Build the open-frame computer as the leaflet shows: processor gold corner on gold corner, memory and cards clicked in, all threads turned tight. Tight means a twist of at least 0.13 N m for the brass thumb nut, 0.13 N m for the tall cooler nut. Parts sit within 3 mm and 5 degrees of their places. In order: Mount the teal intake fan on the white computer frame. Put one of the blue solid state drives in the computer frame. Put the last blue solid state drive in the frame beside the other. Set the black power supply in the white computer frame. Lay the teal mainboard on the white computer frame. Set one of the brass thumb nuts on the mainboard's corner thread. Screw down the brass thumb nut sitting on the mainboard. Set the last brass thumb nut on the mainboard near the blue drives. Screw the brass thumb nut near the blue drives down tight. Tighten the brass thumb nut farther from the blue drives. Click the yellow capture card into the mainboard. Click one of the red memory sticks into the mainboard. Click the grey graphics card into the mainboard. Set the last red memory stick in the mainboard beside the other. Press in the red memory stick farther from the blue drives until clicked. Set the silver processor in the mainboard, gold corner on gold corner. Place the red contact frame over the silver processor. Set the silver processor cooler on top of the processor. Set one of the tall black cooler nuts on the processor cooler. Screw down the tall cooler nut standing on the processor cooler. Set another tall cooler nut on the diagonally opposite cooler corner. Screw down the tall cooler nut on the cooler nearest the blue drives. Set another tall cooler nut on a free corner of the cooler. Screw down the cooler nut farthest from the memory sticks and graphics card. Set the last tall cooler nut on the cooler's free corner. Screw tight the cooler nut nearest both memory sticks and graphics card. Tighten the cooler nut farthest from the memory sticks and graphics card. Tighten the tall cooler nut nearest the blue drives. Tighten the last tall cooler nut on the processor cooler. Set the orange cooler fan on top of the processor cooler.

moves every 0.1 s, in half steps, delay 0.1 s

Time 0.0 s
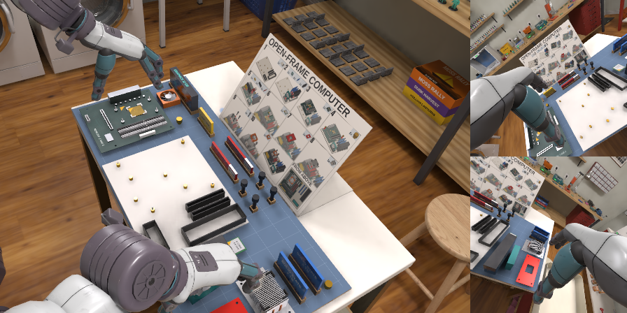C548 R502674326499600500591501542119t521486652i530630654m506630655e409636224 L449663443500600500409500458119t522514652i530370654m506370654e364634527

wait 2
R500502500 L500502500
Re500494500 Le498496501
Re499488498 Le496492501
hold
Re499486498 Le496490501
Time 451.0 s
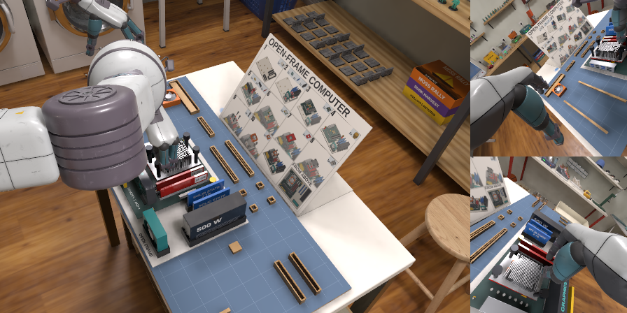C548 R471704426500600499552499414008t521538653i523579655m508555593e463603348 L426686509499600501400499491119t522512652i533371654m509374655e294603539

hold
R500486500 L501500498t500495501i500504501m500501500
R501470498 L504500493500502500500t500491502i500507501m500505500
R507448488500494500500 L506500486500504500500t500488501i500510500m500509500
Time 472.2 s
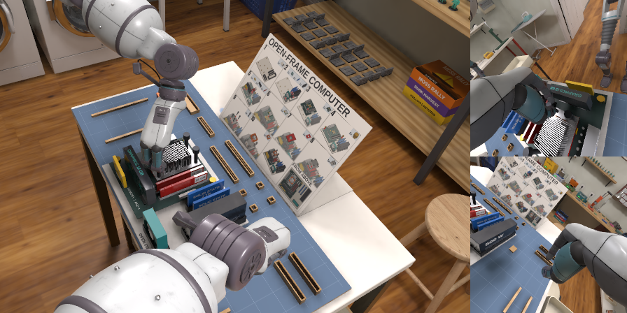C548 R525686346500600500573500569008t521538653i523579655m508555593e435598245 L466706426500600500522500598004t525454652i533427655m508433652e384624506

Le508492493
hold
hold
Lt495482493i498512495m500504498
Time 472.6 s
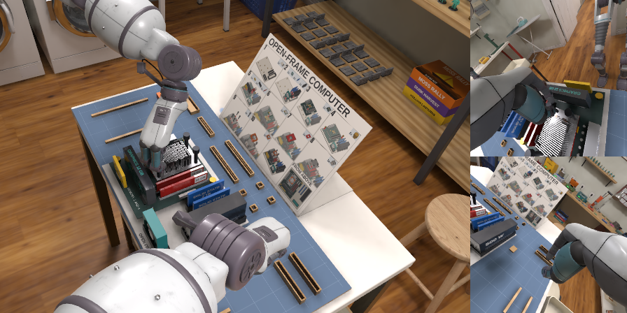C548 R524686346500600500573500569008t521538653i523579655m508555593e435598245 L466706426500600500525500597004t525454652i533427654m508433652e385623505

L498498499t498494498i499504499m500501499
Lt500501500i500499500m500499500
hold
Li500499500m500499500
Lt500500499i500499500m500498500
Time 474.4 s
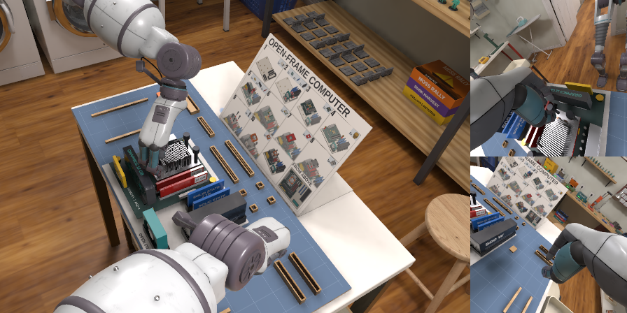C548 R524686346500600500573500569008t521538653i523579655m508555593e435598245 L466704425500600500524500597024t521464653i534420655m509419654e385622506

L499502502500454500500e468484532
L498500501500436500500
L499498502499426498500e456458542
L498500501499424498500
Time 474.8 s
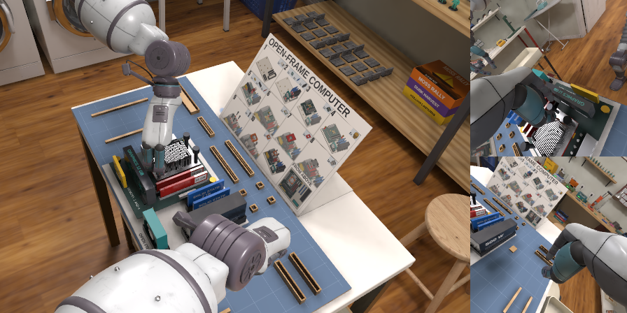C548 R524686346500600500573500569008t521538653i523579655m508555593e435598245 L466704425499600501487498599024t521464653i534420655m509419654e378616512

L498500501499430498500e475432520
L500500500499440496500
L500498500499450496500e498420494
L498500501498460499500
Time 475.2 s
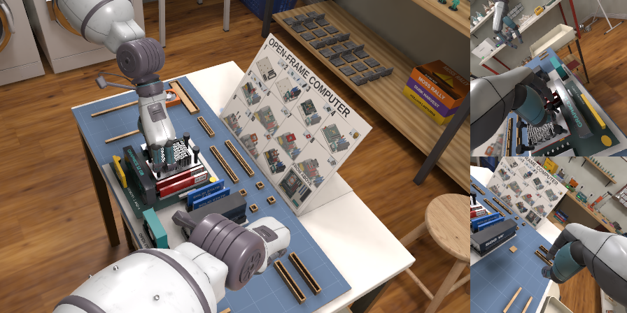C548 R524686346500600500573500569008t521538653i523579655m508555593e435598245 L465705425499600501442498581024t521464653i534420655m509419654e375601514

R500500500 L498498501498472499500e506446486
L498500501499486498500
hold
hold
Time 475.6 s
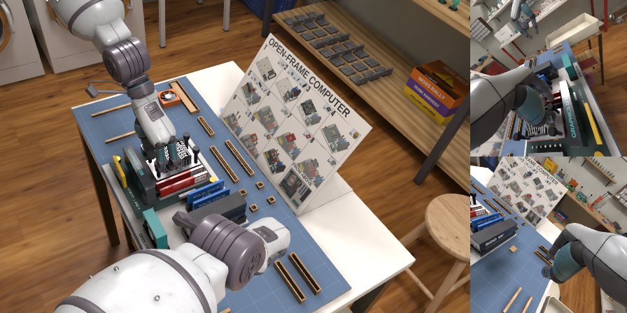C548 R524686346500600500573500569008t521538653i523579655m508555593e435598245 L465704425500600500429500570024t521464653i534420655m509419654e376594512

hold
hold
L500504500t500498500i500501500
L499508498t500495500i500505500m500504500
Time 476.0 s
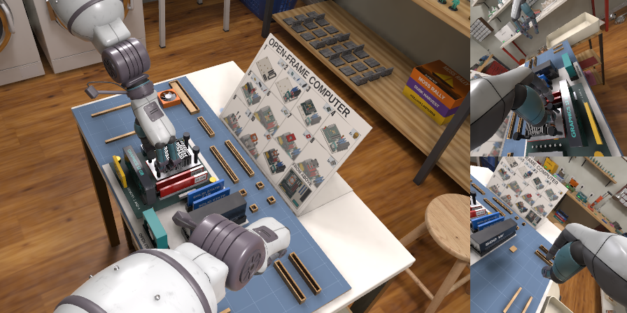C548 R524686346500600500573500569008t521538653i523579655m508555593e435598245 L465705425500600500429500570024t521464653i534420655m509419654e376594512

Lt500494500m500505500
Lt500495500i500506500m500505500
Lt500495500i500506500m500505500
Lt500495500i500506500m500505500
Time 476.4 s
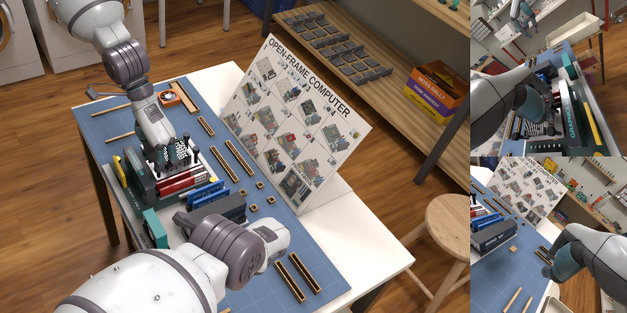C548 R524686346500600500573500569008t521538653i523579655m508555593e435598245 L465706425500600500429500570012t521458654i534427655m509425654e376594512

Lt500500499i500500499m500505500
Lt500498499i499502499m500501500
Lt501487496i498508497m500504497
Lt502478494i498512497m499508496
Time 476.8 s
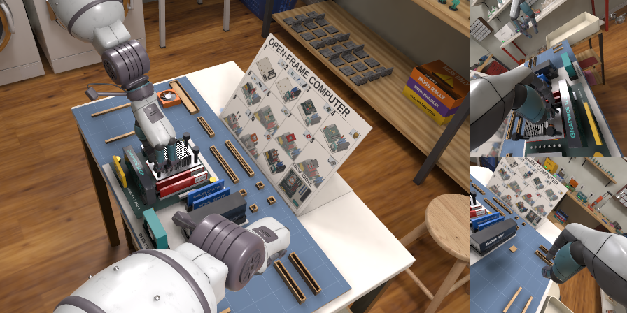C548 R524686346500600500573500569008t521538653i523579655m508555593e435598245 L465706425500600500429500570009t521457653i534428655m509428654e376595512

Lt502478493i498512496m499509496
L502500501500502500500i498512496
L502500499500516500500m500507497e492546515
L502500499501530502500t503478492i497513495
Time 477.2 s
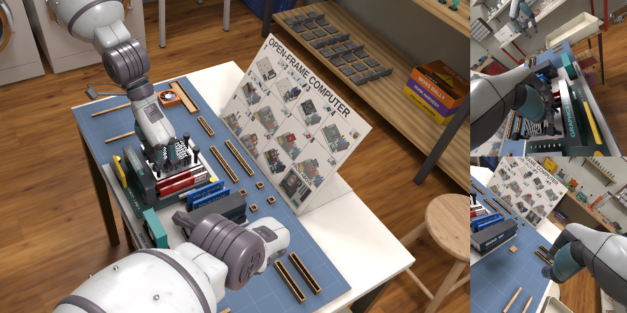C548 R524686346500600500573500569008t521538653i523579655m508555593e435598245 L465706425500600500430499572005t521455653i534429655m508430653e376595512

L501500502501538502500t503475490i497514495m500507496
L502500499500540500500t502473489i496516494m500509496
L502500499498538501500t500476491i496515495m500507497
L499500498498536501500t500474489i496517493m499508496
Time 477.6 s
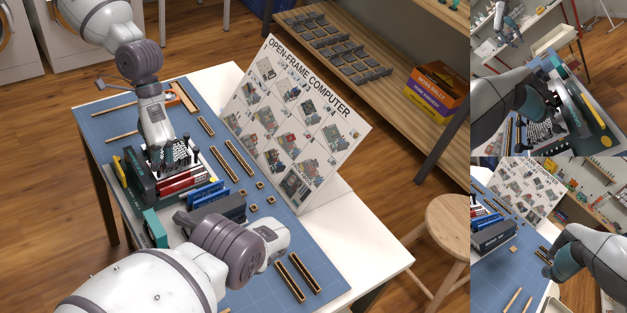C548 R524686346500600500573500569008t521538653i523579655m508555593e435598245 L465706425499600500455499589005t525454653i534428656m509431653e374611515

L499500498500536500500t499473489i496518493
L499500498500534500500t498473489m500507496e515526487
L501500498501534502500
L501500498501532502500t497474489i496518493
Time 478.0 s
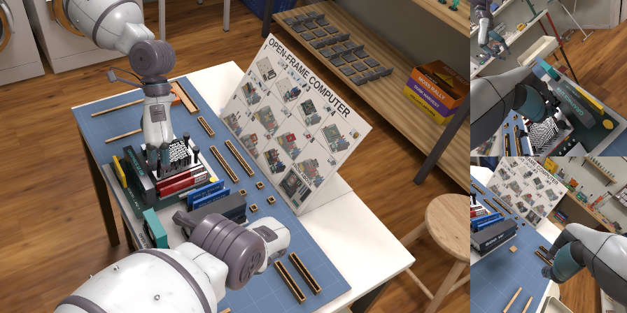C548 R524686346500600500573500569008t521538653i523579655m508555593e435598245 L465706426500600500475500597003t526453653i534428655m508432652e375617514

L501500496500532500500
L499500496500530500500t495474489m500505497
L499500496502530499500e521506479
L499500496502528501500
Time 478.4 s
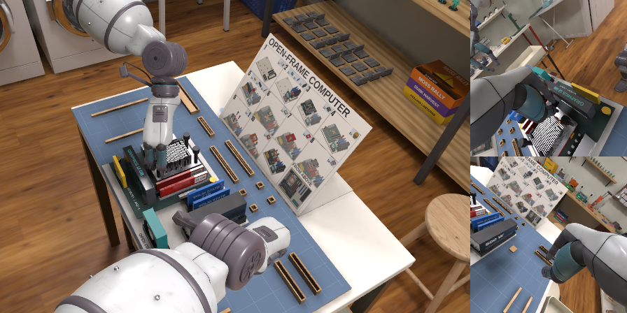C548 R524686346500600500573500569008t521538653i523579655m508555593e435598245 L466706426500600500500500600002t527453653i535428655m508434652e380622510

L499498496501528502500t493475489m500504498
L499498496500526500500
L499498496500526500500
L499498496502524499500t491475489i496519492e520498482
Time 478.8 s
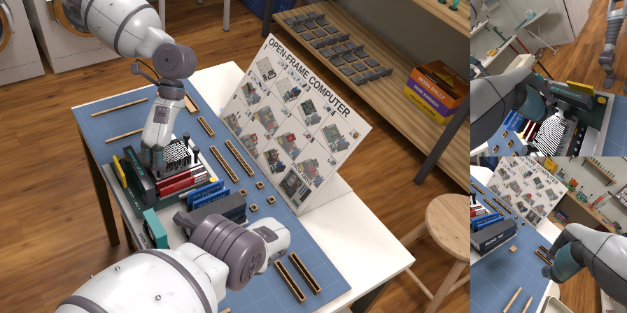C548 R524686347500600500573500569008t521538653i523579655m508555593e435598245 L466706426499600500519501598001t527452652i535428655m507434652e384624506

hold
L498498494502506499500
hold
Lt490476489m501502499
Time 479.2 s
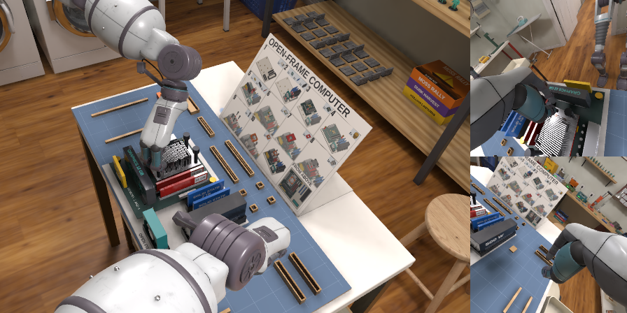C548 R524686347500600500573500569008t521538653i523579655m508555593e435598245 L466706426500600500525500597000t527452652i536429655m507435652e385624505

L499500498500500500500
hold
Lt489476489
hold
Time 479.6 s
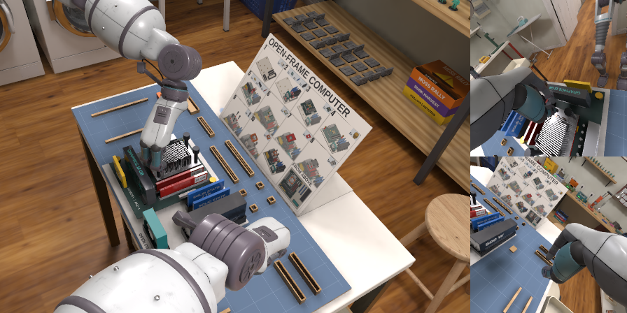C548 R524686346500600500573500569008t521538653i523579655m508555593e435598245 L466706426500600500525500597000t526452652i536429655m508434652e385624505

Lt491480492i495515494m501502500
L499498496t496491497i498507498m500501500
L496498495t501500500i500501500m500500499
Lt501500500i500500499m500499500
Lt500500499i500499500m500498500
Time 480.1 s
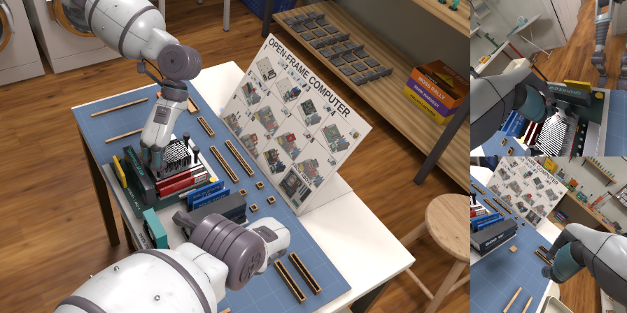C548 R524686346500600500573500569008t521538653i523579655m508555593e435598245 L466706426500600500525500597002t526454653i536428655m508434652e385624505

L497498497t499500499
Lt499501499i500498500m500496500
Lt498504499i500493499m500490501
Lt496508500i498492499m501486502
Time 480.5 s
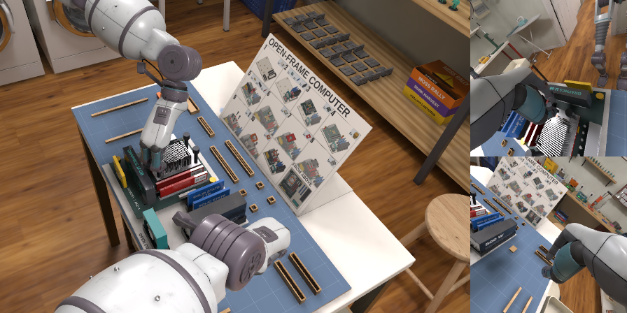C548 R524686346500600500573500569008t521538653i523579655m508555593e435598245 L466706425500600500525500597008t527458653i536426655m508431652e385624505

Lt495509501i498495500m502485503
Lt496505501m501494502
Lt498501501i499500500m501500501
L500498500m500503500
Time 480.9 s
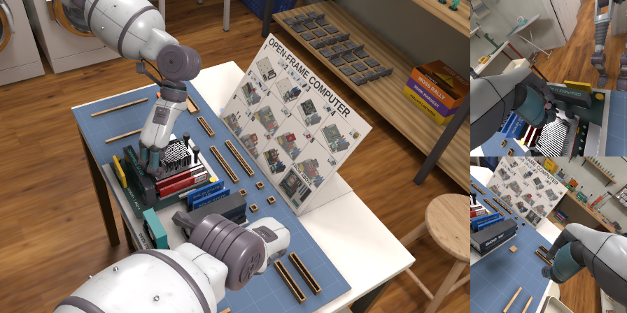C548 R524686346500600500573500569008t521538653i523579655m508555593e435598245 L466706425500600500525500597027t522466653i535419655m509417654e385624505

L500494500
L499492498
L499494498
L499496498
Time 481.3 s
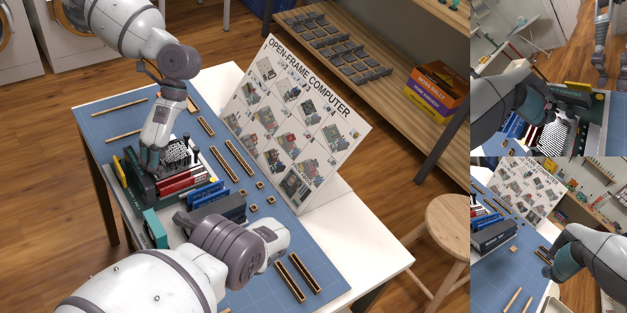C548 R524686346500600500573500569008t521538653i523579655m508555593e435598245 L466705425500600500525500597025t521465654i534420655m509420654e385623505

L500498500500492500500
L500498500500480500500
L499500502500458500500e471486529
L499500502500438500500
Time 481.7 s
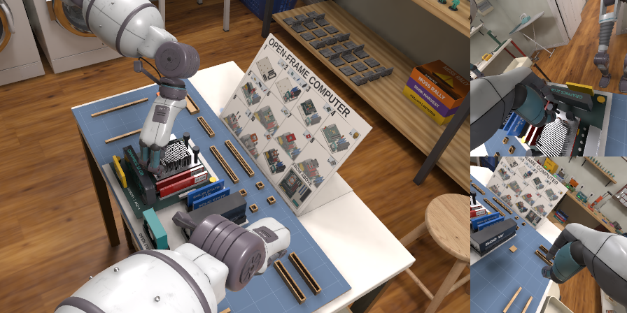C548 R524686346500600500573500569008t521538653i523579655m508555593e435598245 L466704425499600501515499599025t521465654i534420655m509420654e382622508

L499502502499426498500e453464545
L498502501498422499500
L498500501498430499500e472436525
L501498502499440496500
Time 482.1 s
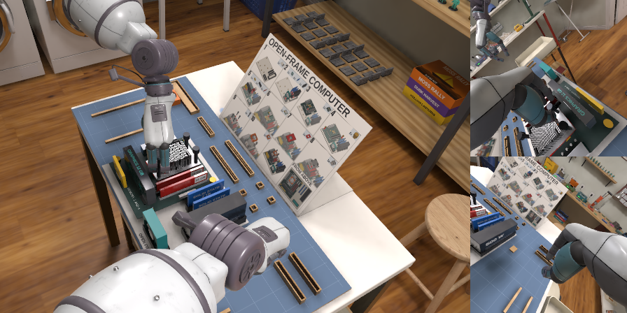C548 R524686346500600500573500569008t521538653i523579655m508555593e435598245 L465705425498600501468499595025t521465654i534420655m509420654e376616514

L501498502499448496500
L498500501499458498500
L498500501499468498500e505444488
L500498500499482498500
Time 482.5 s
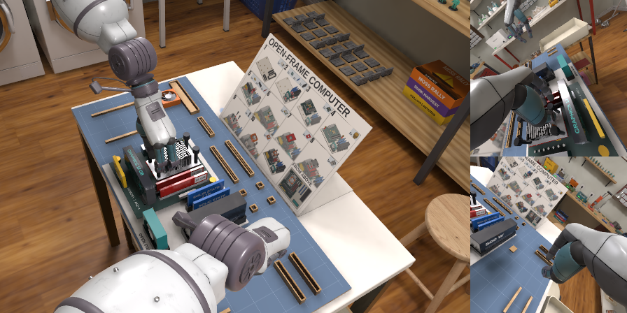C548 R524686346500600500573500569008t521538653i523579655m508555593e435598245 L465705425499600500435499576025t521465654i534420655m509420654e374601514

hold
L500502500
hold
Lt500497500i500501500m500502500
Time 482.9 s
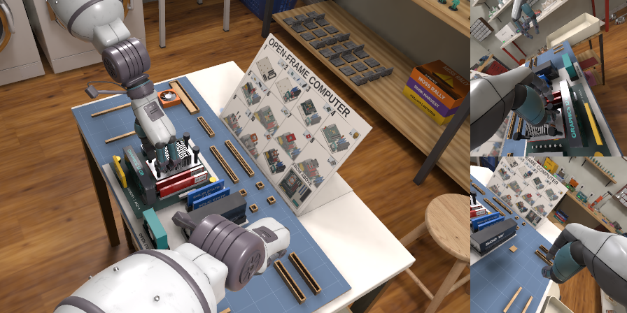C548 R524686346500600500573500569008t521538653i523579655m508555593e435598245 L465705425500600500429500570025t521465654i534420655m509420654e375597513

L498504501t500494500i500505500m500505500
L498508501
L498508501501500502500t500494500i500505500m500505500
Lt500494500i500505500m500505500
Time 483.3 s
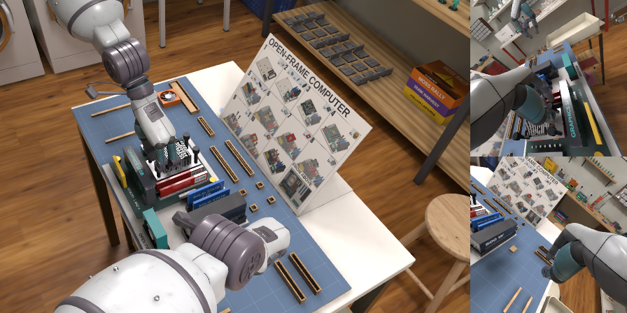C548 R524686346500600500573500569008t521538653i523579655m508555593e435598245 L465706425500600500429500570015t522459654i534424655m509424654e375597513

Lt500494500i500505500m500505500
Lt500499500i499500500m500502500
Lt501489496i499505498m500504498
Lt502478491i498510496m499509495
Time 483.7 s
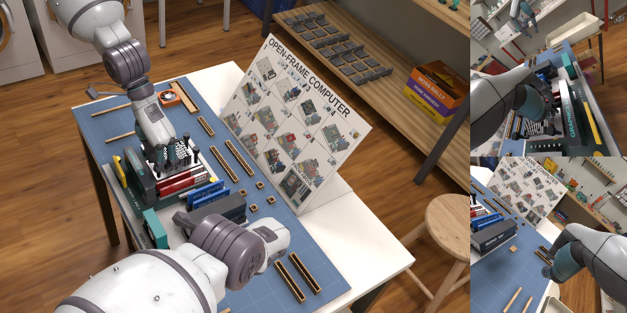C548 R524686346500600500573500569008t521538653i523579655m508555593e435598245 L465706425499600500429499570010t522457654i534426655m509428655e375597513

Lt502477491i498511496m499510495
Lt502480493m499508496
Lt502479493i498512496m500507497
L501498498500502500500
L501498498500516500500
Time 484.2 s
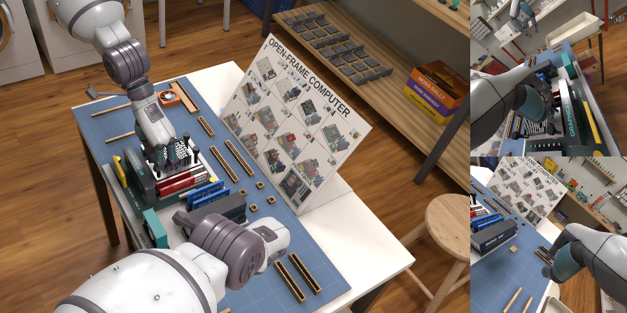C548 R524686346500600500573500569008t521538653i523579655m508555593e435598245 L465706425499600500429499570005t522454653i534427654m509430653e375598513

L502500499500532500500t502476490i497513495m499508496
L502500499500538500500t502473489i496514495m499509496e496552509
L499500498500540500500t501472488i496515494
L501498498500538500500
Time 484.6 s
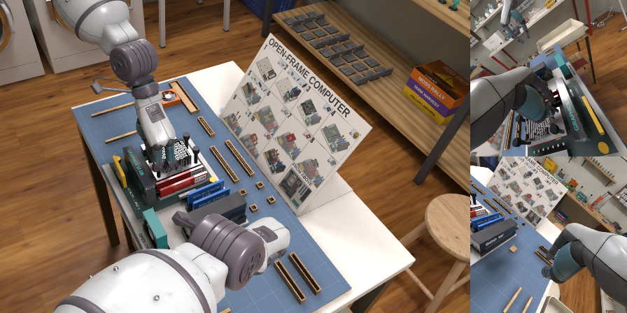C548 R524686346500600500573500569008t521538653i523579655m508555593e435598245 L465706426499600501445499584004t524453653i534426655m508432653e374608515

L501498498500538500500i497516494
L501498498500536500500e512536490
L501498496498534501500t498474489i497517494
L501498496498526501500
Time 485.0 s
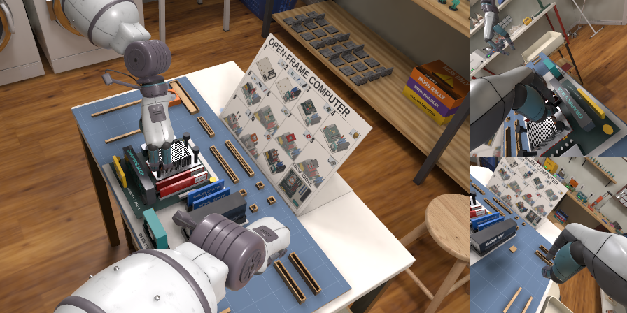C548 R524686346500600500573500569008t521538653i523579655m508555593e435598245 L465706426500600500469499595003t526453653i534426655m508433653e376616514

L499498496501516502500
L499498496502512501500
L499498496500512500500t495475489m501505497
L499498496500512500500e508502493
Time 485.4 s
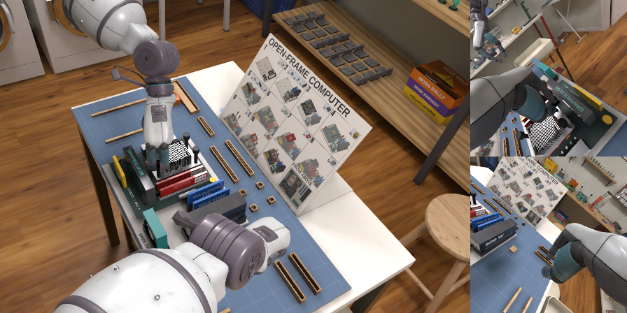C548 R524686346500600500573500569008t521538653i523579655m508555593e435598245 L465706426499600500481499598002t526452652i534426655m507434652e377619513

L499498496500512500500
L498498494500520500500
L498498494500526500500t492476489i496518493m500503498
L498498494500530500500e521508479
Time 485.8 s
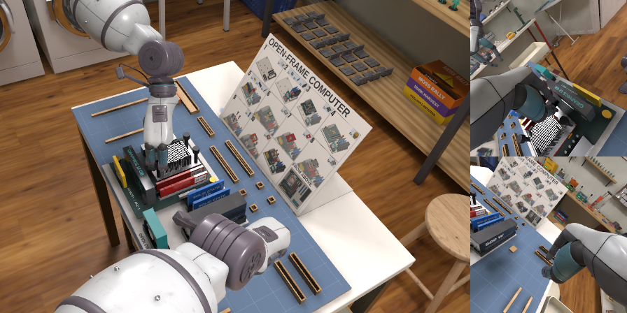C548 R524686346500600500573500569008t521538653i523579655m508555593e435598245 L466706426500600500490500599001t527452652i534426655m508434652e378620512

L498498494500530500500
L498498494500528500500
L498498494502528499500t490476490m501502499
L498498494502528499500
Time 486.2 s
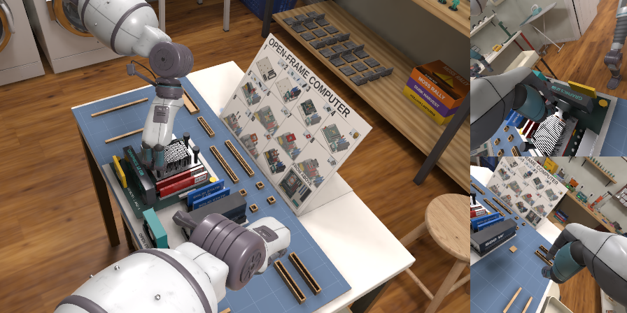C548 R524686346500600500573500569008t521538653i523579655m508555593e435598245 L466706426500600500511500599001t527451652i534425655m508435652e383623507

L496498495500524500500
L496498495500516500500t489476489
hold
Lt488476489m501501500
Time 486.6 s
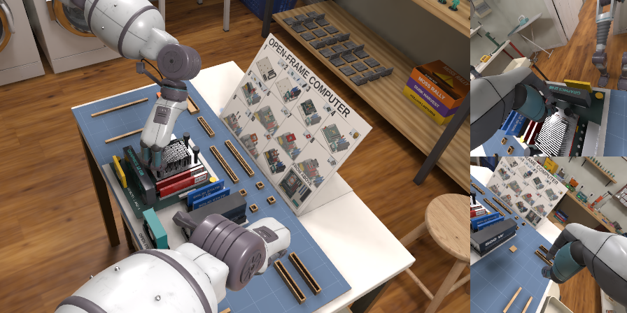C548 R525686346500600500573500569008t521538653i523579655m508555593e435598245 L466706426500600500524500597001t527451652i534425655m508435652e385624505

hold
L499500498500500500500
Lt487476489
L498500499
L498500499t496478490i496520492m500501499
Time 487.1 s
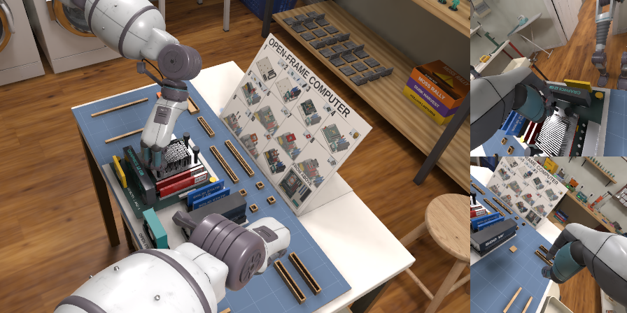C548 R524686346500600500573500569008t521538653i523579655m508555593e435598245 L466706426500600500524500597001t518451652i534425655m508435652e385624505

L500500500500500500500
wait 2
Lt498479491
Lt498480492
L499498498t499490497i498510497m500501500
L496498495500504500500t499500500i499500500m500499500
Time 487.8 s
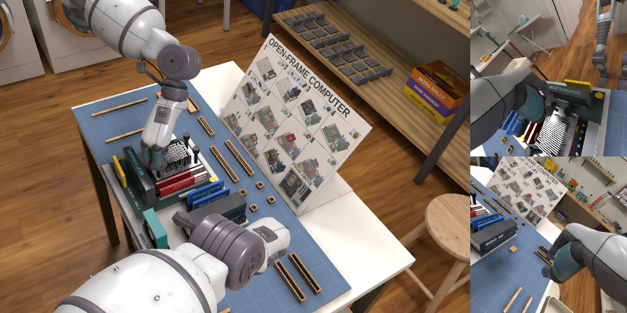C548 R524686346500600500573500569008t521538653i523579655m508555593e435598245 L466706426499600500523500597001t518451652i534424655m508435652e385624505

L494498495t500501500i500499500
Li500499500m500498500
Lt499501499m500497500
Lt499501500i500499500m500496501
Lt499506500i500495499m501491501
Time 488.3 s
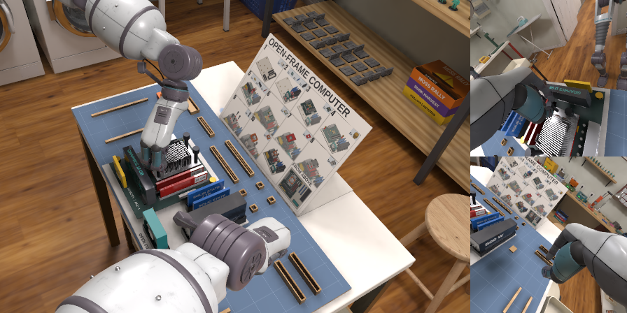C548 R525686346500600500573500569008t521538653i523579655m508555593e435598245 L466706426500600500525500597004t519453652i534423655m507435651e385624505

Lt501511501i499492499m501484502
Lt502513501i499496499m502484502
Lt504512501i499500500
Lt503505501i500502500m501499501
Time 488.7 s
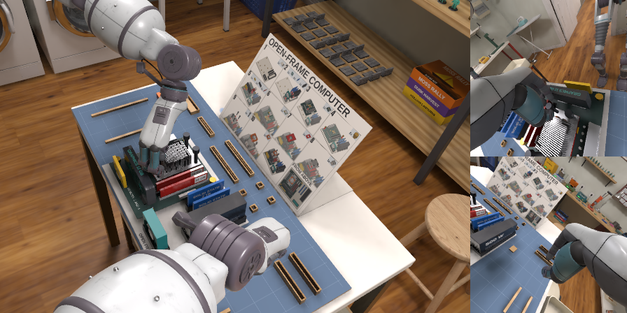C548 R524686346500600500573500569008t521538653i523579655m508555593e435598245 L466706425500600500525500597026t520464653i533417654m509418654e385624505

Lt501499500i500502500
Lt500497500i500502500
hold
hold
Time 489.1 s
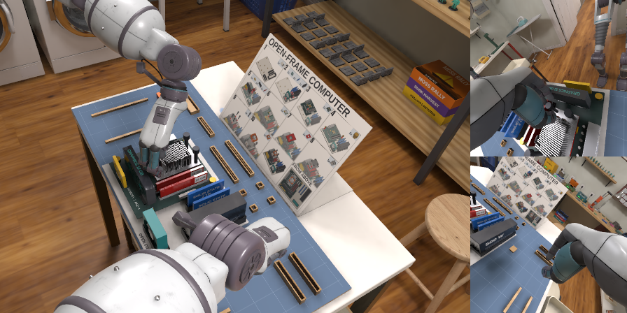C548 R524686346500600500573500569008t521538653i523579655m508555593e435598245 L466706426499600500525500597025t522465653i533420654m510419654e385624505

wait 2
L500498500
L499494498
L499492498
L499494498
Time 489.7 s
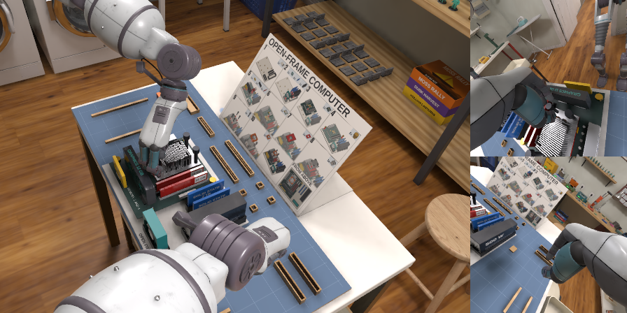C548 R524686346500600500573500569008t521538653i523579655m508555593e435598245 L466705425500600500525500597025t522465653i533420654m510419654e385624505

L499496498
L500496500
L500498500
hold
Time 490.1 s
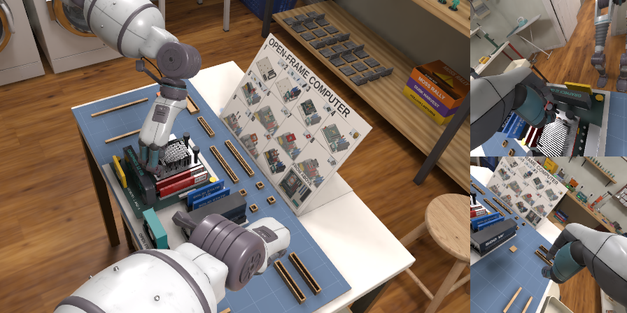C548 R524686346500600500573500569008t521538653i523579655m508555593e435598245 L466704425500600500525500597025t522465653i533420654m510419654e385623505

hold
L500498500t500501500
L500488500t500498500i500503500m500504500
L500476500t500497500
L504464505500490500500t500496500e491476511
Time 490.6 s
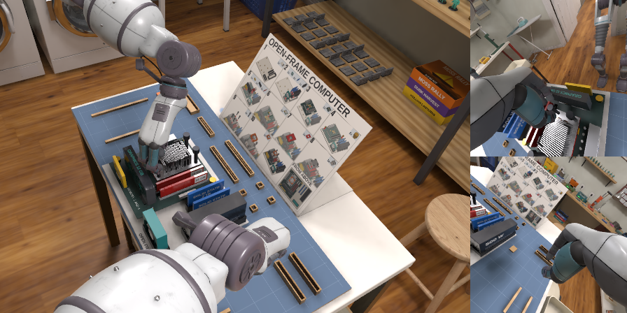C548 R524686346500600500573500569008t521538653i523579655m508555593e435598245 L466702425500600500525500597021t522463653i533422654m510422654e385622506

L508462512500476500500t500495499i500502499m499502499e481470520
L512474521500458500500t500501500i500501500m499500500e468474532
L517490528499442498500t500499500m500501500e459478539
L520498532499434498500t500494499i500503500m500504499e455476540
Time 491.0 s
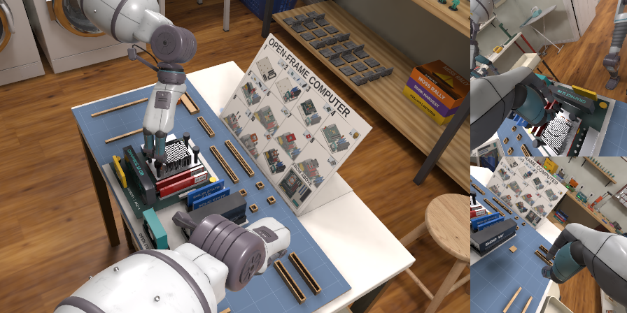C548 R524686346500600500573500569008t521538653i523579655m508555593e435598245 L467696428499600501503499600017t522461653i533424654m509423654e381617509

L522492533499434498500t501487496i499506498m500507497e458466535
L518496534498434499500t500501500i500499500m500499500e463458530
L520496532499432498500t499506502
L520496532499434498500m500495502
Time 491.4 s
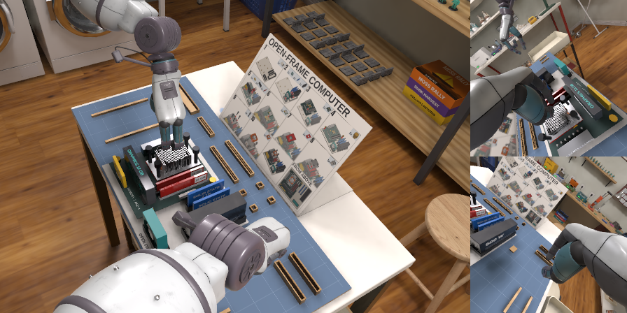C548 R524686346500600500573500569008t521538653i523579655m508555593e435598245 L472696435499600500455499589009t522455651i533426654m509426653e373610516

L519496530499436498500
L517496530499440498500e494420493
L516494527501446498500
L514496525501450498500e501452489
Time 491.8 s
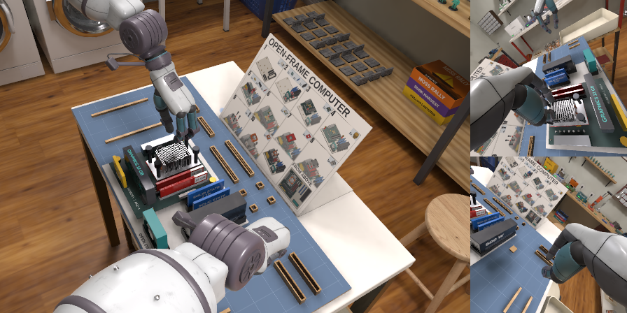C548 R524686346500600500573500569008t521538653i523579655m508555593e435598245 L475695441499600500420499560018t521461653i533423654m509423654e370596517

L515498523501450498500e492500507
L514500525502448499500e488532516
L517498528502446499500
L519496528501444498500
